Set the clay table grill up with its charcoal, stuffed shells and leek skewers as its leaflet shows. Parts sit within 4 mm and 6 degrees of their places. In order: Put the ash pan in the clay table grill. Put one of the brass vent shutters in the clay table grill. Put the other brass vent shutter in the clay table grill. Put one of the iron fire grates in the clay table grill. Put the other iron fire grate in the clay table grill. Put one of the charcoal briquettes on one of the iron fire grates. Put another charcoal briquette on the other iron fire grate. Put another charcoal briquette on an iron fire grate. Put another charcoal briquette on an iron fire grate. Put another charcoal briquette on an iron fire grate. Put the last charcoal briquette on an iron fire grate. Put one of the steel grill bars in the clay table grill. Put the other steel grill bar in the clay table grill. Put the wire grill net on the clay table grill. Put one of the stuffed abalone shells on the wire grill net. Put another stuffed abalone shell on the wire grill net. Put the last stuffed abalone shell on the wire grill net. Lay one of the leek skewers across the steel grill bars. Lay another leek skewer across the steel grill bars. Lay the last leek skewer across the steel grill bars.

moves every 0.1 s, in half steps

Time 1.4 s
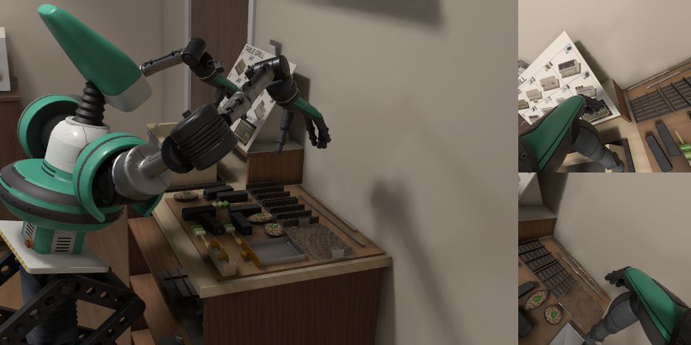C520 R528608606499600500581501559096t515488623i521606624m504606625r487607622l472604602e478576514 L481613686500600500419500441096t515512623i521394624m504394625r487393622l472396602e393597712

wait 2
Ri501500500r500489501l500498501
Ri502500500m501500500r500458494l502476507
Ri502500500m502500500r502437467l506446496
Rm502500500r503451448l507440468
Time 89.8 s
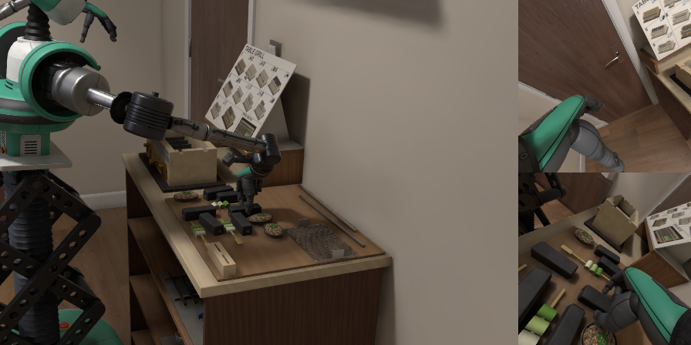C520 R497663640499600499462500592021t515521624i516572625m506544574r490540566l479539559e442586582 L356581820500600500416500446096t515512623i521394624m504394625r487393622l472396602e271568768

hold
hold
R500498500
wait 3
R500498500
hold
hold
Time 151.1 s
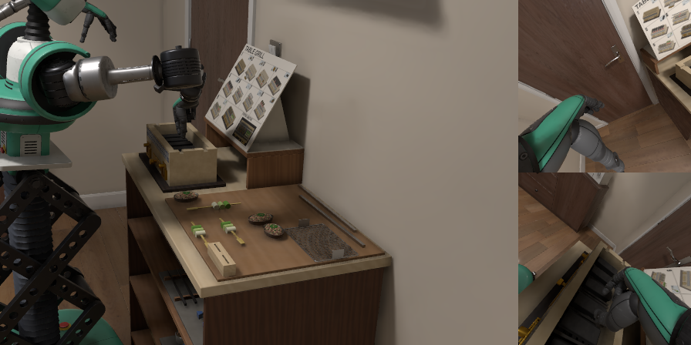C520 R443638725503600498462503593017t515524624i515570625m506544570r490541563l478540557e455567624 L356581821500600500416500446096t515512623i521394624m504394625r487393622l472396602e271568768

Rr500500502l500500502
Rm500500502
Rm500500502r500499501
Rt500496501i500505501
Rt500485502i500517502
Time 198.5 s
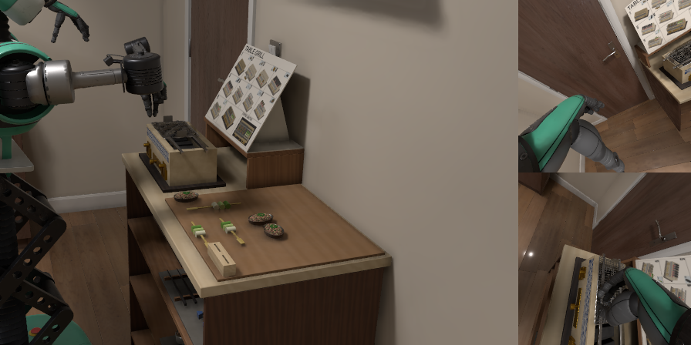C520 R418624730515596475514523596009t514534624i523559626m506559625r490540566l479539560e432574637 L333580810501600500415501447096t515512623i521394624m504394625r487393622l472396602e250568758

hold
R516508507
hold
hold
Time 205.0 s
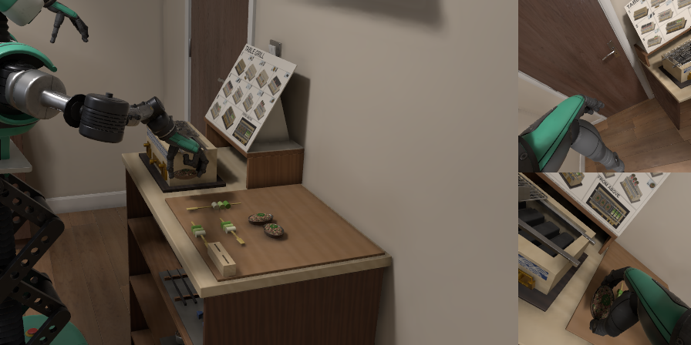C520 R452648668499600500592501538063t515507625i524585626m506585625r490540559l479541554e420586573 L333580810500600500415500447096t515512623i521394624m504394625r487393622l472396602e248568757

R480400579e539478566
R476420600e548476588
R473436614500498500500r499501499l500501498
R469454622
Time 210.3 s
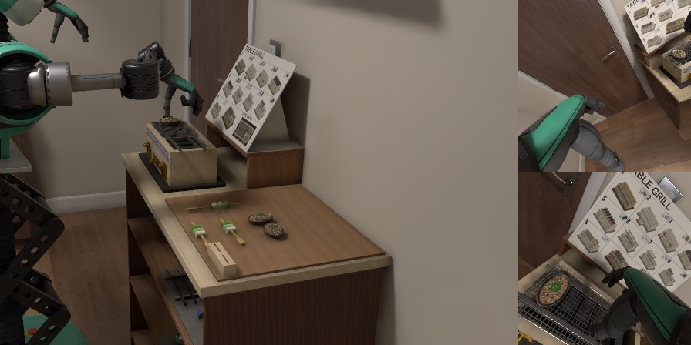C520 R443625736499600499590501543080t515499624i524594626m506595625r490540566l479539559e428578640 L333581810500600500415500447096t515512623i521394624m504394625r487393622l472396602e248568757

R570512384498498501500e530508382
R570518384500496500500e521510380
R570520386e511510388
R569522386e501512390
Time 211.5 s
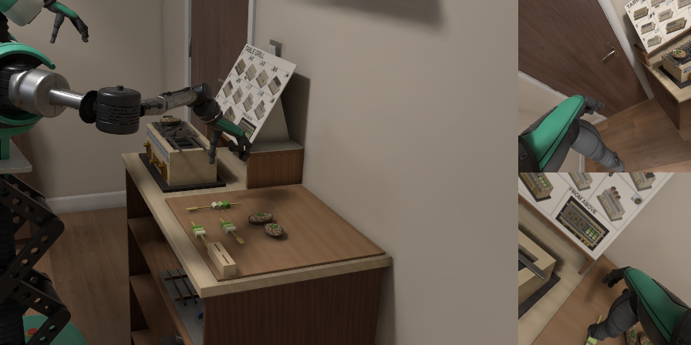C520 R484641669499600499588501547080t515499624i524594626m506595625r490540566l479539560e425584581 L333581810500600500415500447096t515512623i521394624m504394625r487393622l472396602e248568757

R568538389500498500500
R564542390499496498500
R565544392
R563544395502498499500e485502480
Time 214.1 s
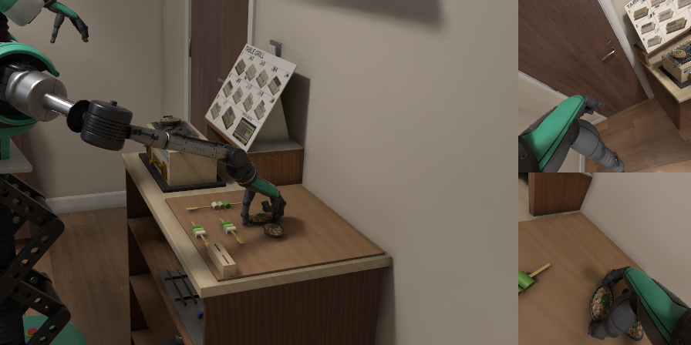C520 R507667631499600500587501550076t515502624i524593626m506593625r490540566l479539560e420590575 L333581810500600500415500447096t515512623i521394624m504394625r487393622l472396602e248568757

Rt500506500i500496500m500495500
Rt500506500i500496500m500495500
Rt500506500i500496500m500495500
Rt500501500i500496500m500499500
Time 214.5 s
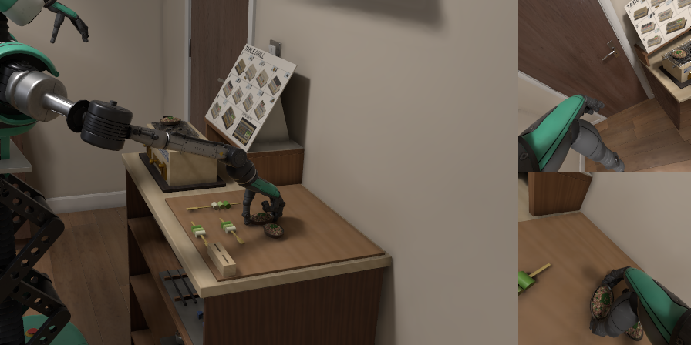C520 R508667631499600500587501550066t515507624i524589625m506588625r490540566l479539560e420590575 L333581810500600500415500447096t515512623i521394624m504394625r487393622l472396602e248568757

Rt500502500i499500500
Rt500507500i499499500m500497500r500500499l500500499
Rt500512500i500497500m500495500r500500497l500500497
R498496501t500513500i500495500m500494499
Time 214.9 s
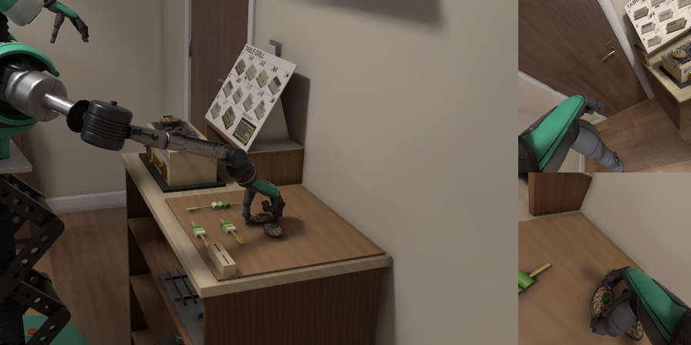C520 R507667631499600500587501550064t515509624i524589625m506588625r490540564l479539558e420590575 L333581810500600500415500447096t515512623i521394624m504394625r487393622l472396602e248568757

R498488501i500493500m500493499r500500497l501500497
R495472509500502500500m500492499r500500497
R487450522r500500497l501501498
R472436548t501512499r500500497l500500498
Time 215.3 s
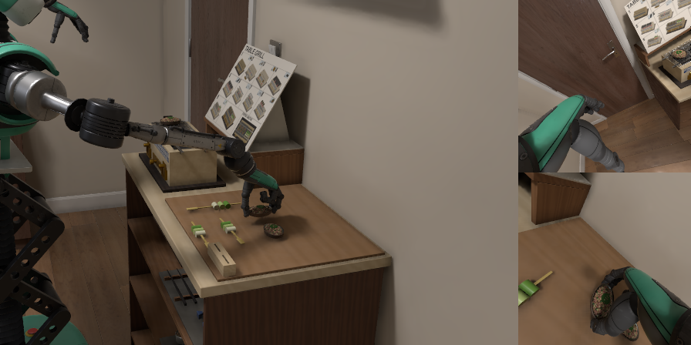C520 R506662633499600500587501549063t515509624i524588625m506587625r490540561l479540555e420589573 L333581810500600500415500447096t515512623i521394624m504394625r487393622l472396602e248568757

R455432572500502500500
R442438592500504500500m500493499r500501497l500500498e503478501
R435444601
R433450607500502500500
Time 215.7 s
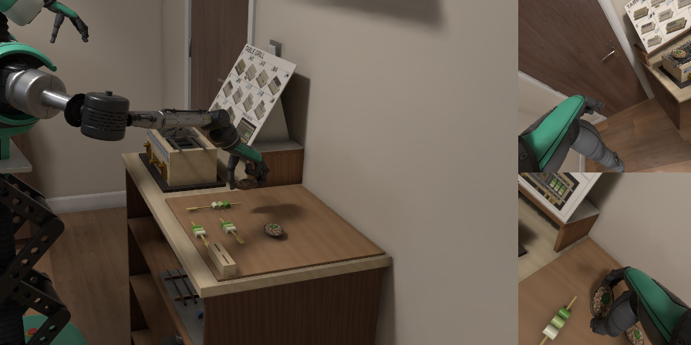C520 R494649652500600500588500547063t515509624i524588625m506587625r490541558l479540552e420585573 L333581810500600500415500447096t515512623i521394624m504394625r487393622l472396602e248568757

R434456609501502502500r499501498l500501499
R432458609501504502500
R432462609498504501500
R430464610r500502499l500501499e532490563
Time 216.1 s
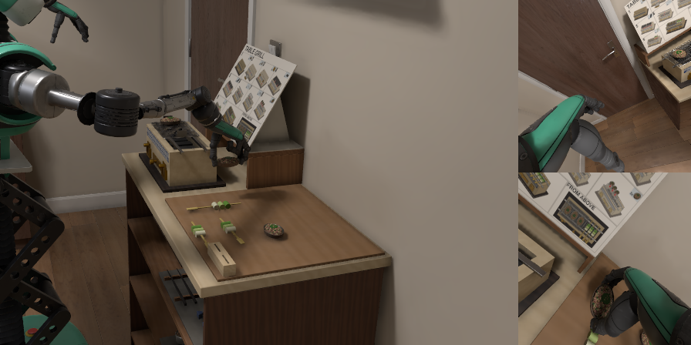C520 R481641673500600500589500545063t515509624i524588625m506587625r490542556l478541552e425585581 L333581810500600500415500447096t515512623i521394624m504394625r487393622l472396602e248568757

R430466610500502500500
R430468610500502500500
R431468612501504502500
R431470612
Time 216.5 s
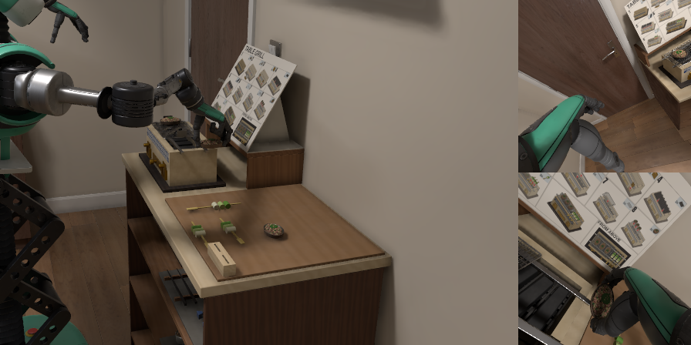C520 R467634695499600500590500543063t515509624i524588625m506587625r490543556l478542551e431583597 L333581810500600500415500447096t515512623i521394624m504394625r487393622l472396602e248569758

R429474613500502500500e516490604
R429478613500502500500e509488608
R429478613500504500500e500488614
R429482613e492494615
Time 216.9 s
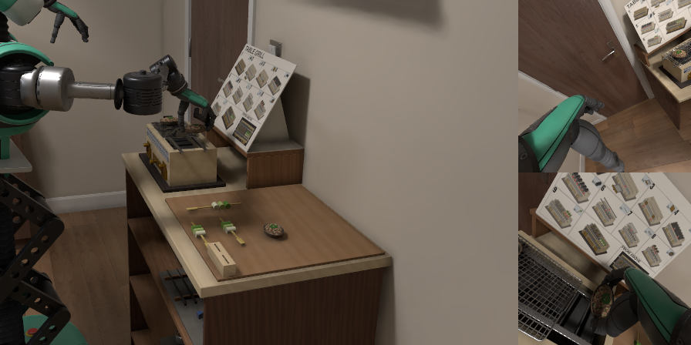C520 R452630718499600500591501541063t515509624i524588625m506587625r490543556l478542551e433582618 L333581810500600500415500447096t515512623i521394624m504394625r487393622l472396602e248568757

R429484613500502500500e482492617
R430494610500502500500e473496616
R432502605502504499500e465500611
R444512587e466506591
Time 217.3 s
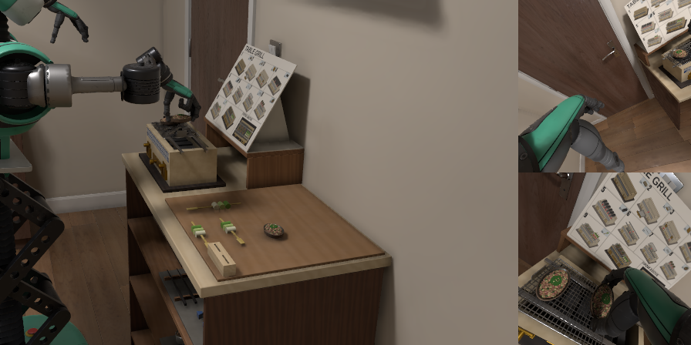C520 R439629739499600500592501539063t515509624i524588625m506587625r490543556l478542551e428581641 L333581810500600500415500447096t515512623i521394624m504394625r487393622l472396602e248568757

R462514561
R480514532
R492504512
hold
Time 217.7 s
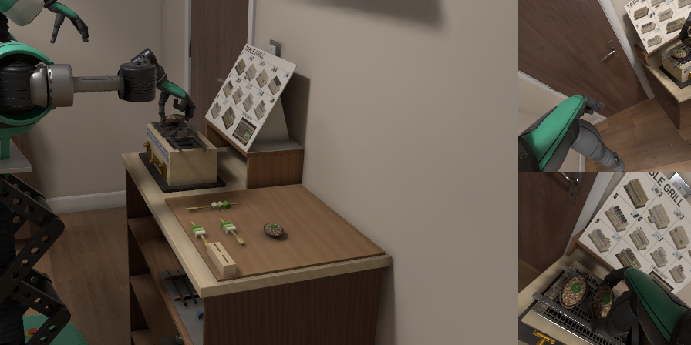C520 R435631745499600500592500539063t515509624i524588625m506587625r490543556l478542551e424582650 L333581810500600500415500447096t515512623i521394624m504394625r487393622l472396602e248568757

hold
hold
R498504501
R498510501500502500500
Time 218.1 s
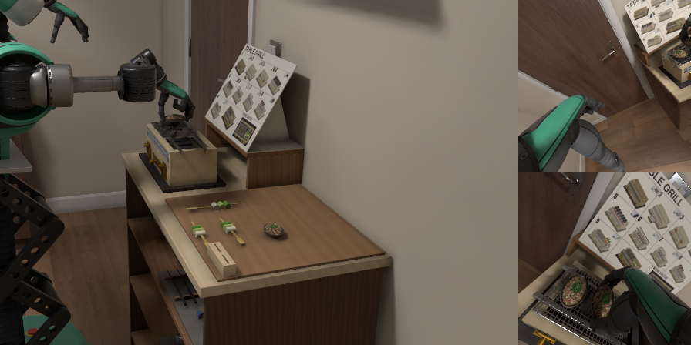C520 R435632745499600501592500539063t515509624i524588625m506587625r490543556l478542551e424582649 L333581810500600500415500447096t515512623i521394624m504394625r487393622l472396602e248568757

R497518499
R497522499
R499522498
R500518500
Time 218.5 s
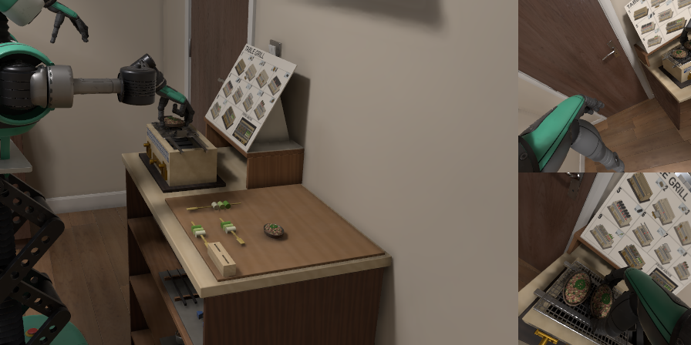C520 R434636745499600501592500538063t515509624i524588625m506587625r490543556l478542551e423584650 L333581810500600500415500447096t515512623i521394624m504394625r487393622l472396602e248568757

R500514500
R499508498
hold
hold
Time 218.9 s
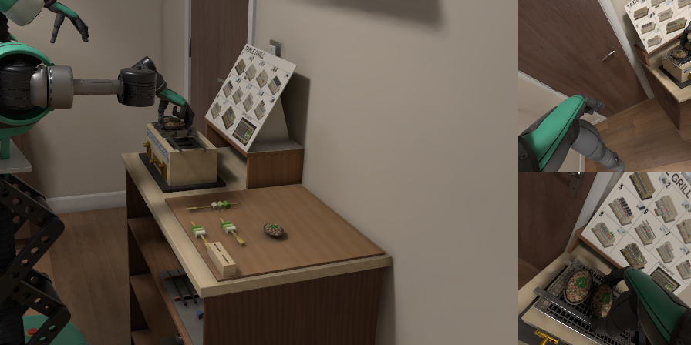C520 R434637745499600501592500538063t515509624i524588625m506587625r490543556l478542551e423585650 L333581810500600500415500447096t515512623i521394624m504394625r487393622l472396602e248568757

R500500500
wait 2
Rt500506500i500497500m500497500
Rt501500500i500500501m500500501
Rt500499500i500501500m500501500
Rt500499500i500501500m500502500
Rt500498500i500502500m500502500
Rt500498500i500503500m500503500
Rt500492500i500506500m500508500r500498504l500499503
Rt500493500i500504500m500509500
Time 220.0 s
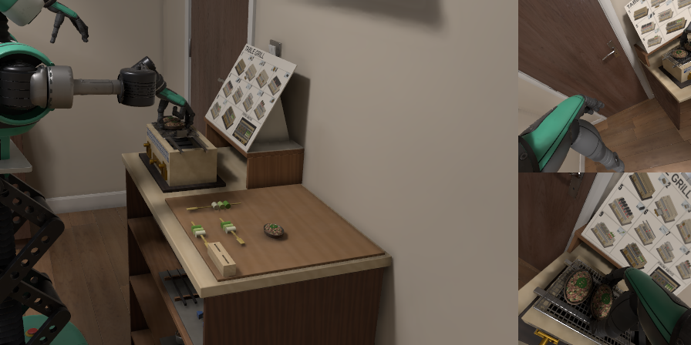C520 R434638745499600501592500538073t515504624i524593626m506591625r490543557l478541551e423585650 L333581810500600500415500447096t515512623i521394624m504394625r487393622l472396602e248568757

Rm500508500r500498507l501498506
Rt500499500i499500500r500500504l500499503
R500496500r500500504l500500503
R501486497m500500499l500500502
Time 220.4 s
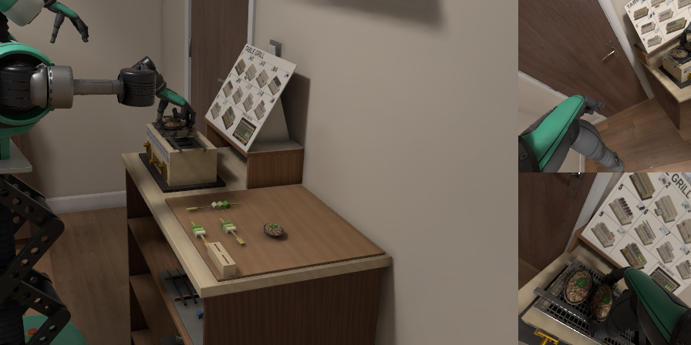C520 R434637745499600500592500538082t515499624i524595626m506599625r490541563l478540557e423585650 L333581810500600500415500447096t515512623i521394624m504394625r487393622l472396602e248568757

R507474486500506500500m500498500r500500502
R519462467500514500500m500496500r500500502l501500501
R536462440500522500500l501500501e522478457
R556472413500530500500m500497500r500499501e527482439
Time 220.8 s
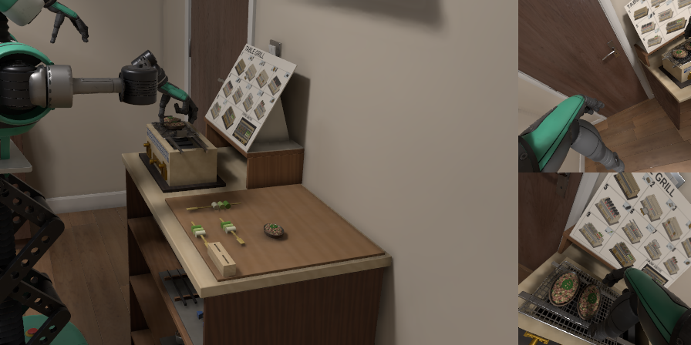C520 R437632741500600501595500533081t515499624i523595626m506596625r490541565l478540558e426582645 L333581810500600500415500447096t515512623i521394624m504394625r487393622l472396602e248568757

R567488393500538500500e529490426
R570500386500540500500l500499501e526500419
R572508383498540501500e521504418
R572514383498540501500e516506422
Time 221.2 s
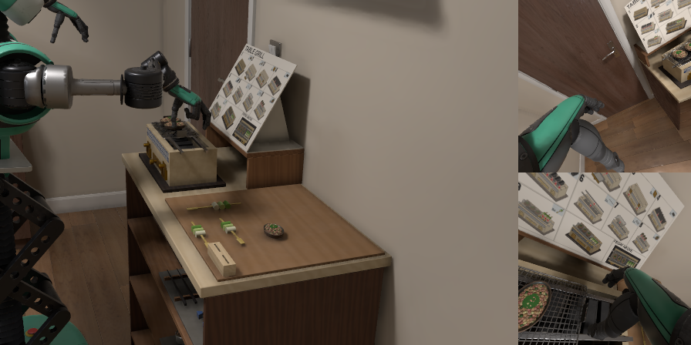C520 R452630718500600501600500505080t515499624i523595626m506594625r490540566l479539560e431581630 L333580810500600500415500447096t515512623i521394624m504394625r487393622l472396602e248568757

R570518384498540501500e512508422
R570518384498540501500e506508424
R570518384498540501500e502506430
R570518386500542500500e499506434
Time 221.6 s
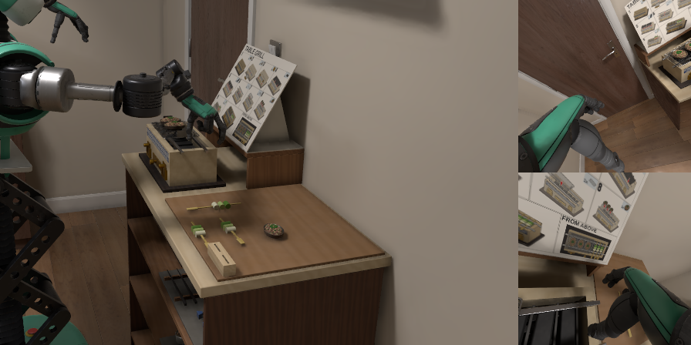C520 R466633695500600501597500478080t515499624i523595626m506594625r490540566l479539560e433583614 L333580810500600500415500447096t515512623i521394624m504394625r487393622l472396602e248568757

R570524386498542501500e496508437
R570524386498540501500e494508442
R569524386498540501500e492506447
R569526386499540498500e491506452
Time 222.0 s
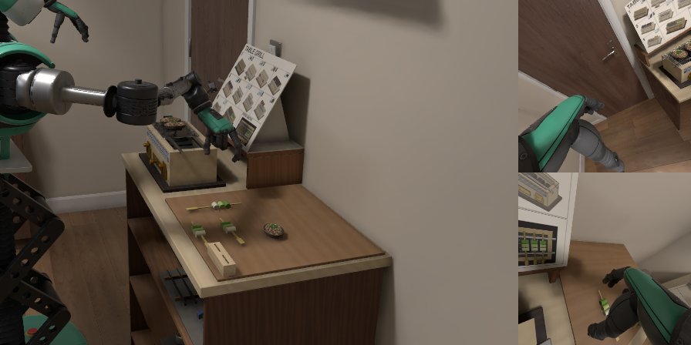C520 R480638672500600500587500451080t515499624i523595626m506594625r490540566l479539560e432584602 L333581810500600500415500447096t515512623i521394624m504394625r487393622l472396602e248568757

R569528388499540498500e491508461
R569528388500540500500e491508467
R569528388500540500500e491508473
R569532386498540501500e496508484
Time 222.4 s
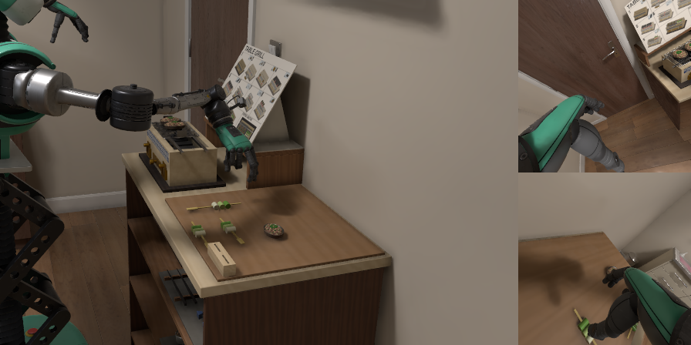C520 R494644650500600501570501429080t515499624i523595626m506594625r490540566l479539560e430586595 L333581810500600500415500447096t515512623i521394624m504394625r487393622l472396602e248568757

R568532389497540499500e498510494
R568532389499540498500e501512504
R566534391499540498500e501514514
R563536395500538500500e506516530
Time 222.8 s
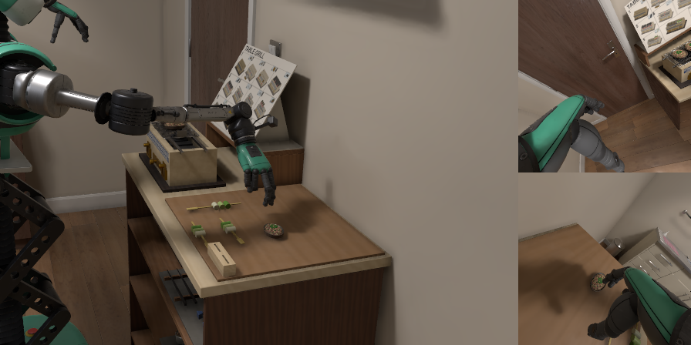C520 R507651627500600500548500412080t515499624i523595626m506594625r490540566l479539560e430588595 L333581810500600500415500447096t515512623i521394624m504394625r487393622l472396602e248568757

R554530414500532500500
R539524437499522498500
R523514465499512498500
hold
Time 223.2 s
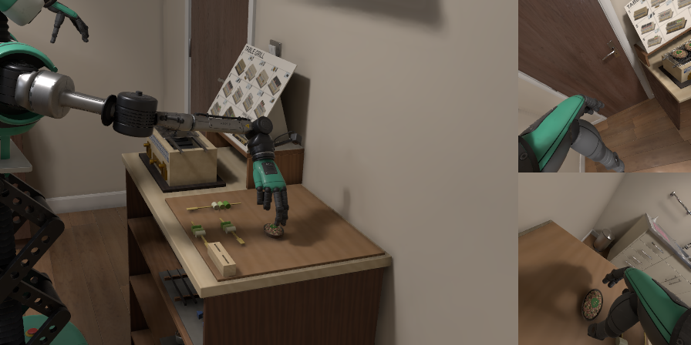C520 R516656613500600500532500405080t515499624i523595626m506594625r490540566l479539560e431591602 L333581810500600500415500447096t515512623i521394624m504394625r487393622l472396602e248568757

R502500499499502498500
hold
hold
R500506500498498501500t500498500i500501500m500502500
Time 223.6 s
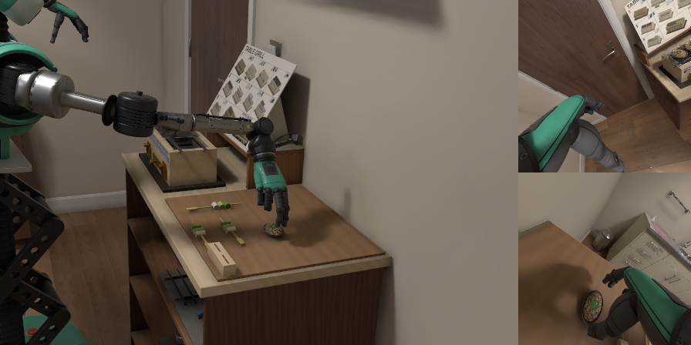C520 R516656613500600500531500405080t515499624i523595626m506594625r490540566l479539560e431591603 L333581810500600500415500447096t515512623i521394624m504394625r487393622l472396602e248568757

R500514500
R501528502i500501500
R501538502500498500500
R501540502
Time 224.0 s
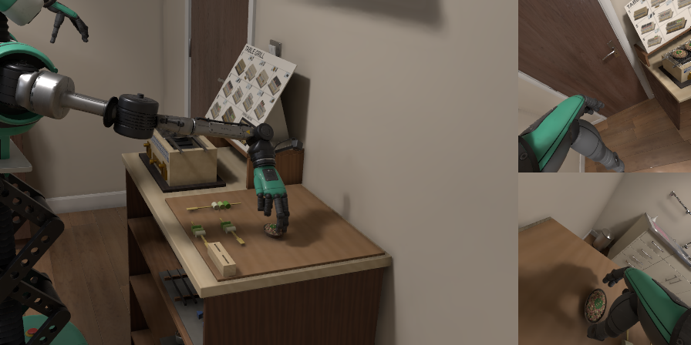C520 R516661613500600499533499406083t515497624i523596626m506596625r490540566l479539560e431593605 L333581810500600500415500447096t515512623i521394624m504394625r487393622l472396602e248568757

R500534500
R500524500
R500514500
R500506500
